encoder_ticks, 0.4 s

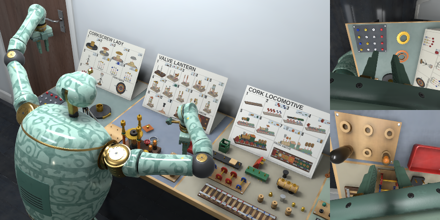R joints 125 71 -99 118 -120 115 78, 467 -337 91, 0 0 -100, 94 35 0, 36. L joints 152 57 -116 47 163 -154 -53, 516 579 284, -1 0 -100, 97 -26 -1, 28. Torso joints 167. Base. Camera -683 -953 1299, 67 43 -60, 55 -84 2
3465,2856,919,3394,684,3357,2939,36,3776,2699,727,2588,3908,293,1443,28,167,0,0,2048

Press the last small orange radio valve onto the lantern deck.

3407,2855,914,3399,672,3293,2977,36,3777,2699,727,2588,3908,293,1443,28,167,0,0,2048
